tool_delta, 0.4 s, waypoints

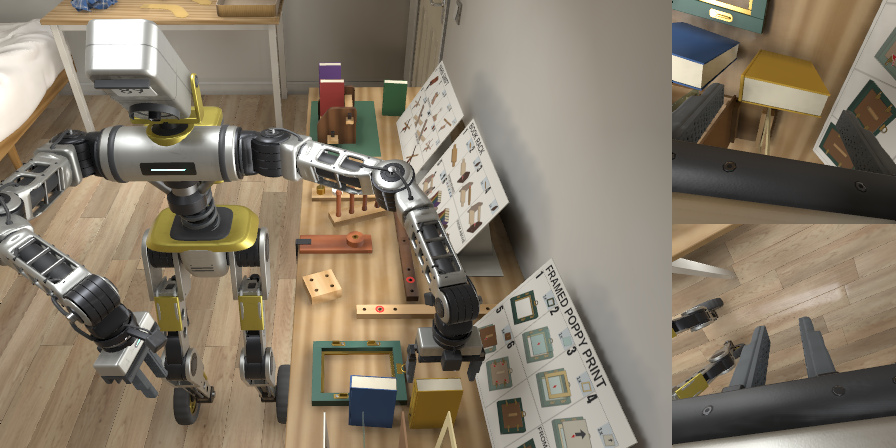R -315 803 523, 24 97 -4, -17 0 -99, 30. L 206 891 596, 0 100 1, 100 0 3, 110. Base. Camera 1068, 0 65 76, 100 0 0

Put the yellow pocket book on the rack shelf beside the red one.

R500500500 L498502553499500501500 B500500500
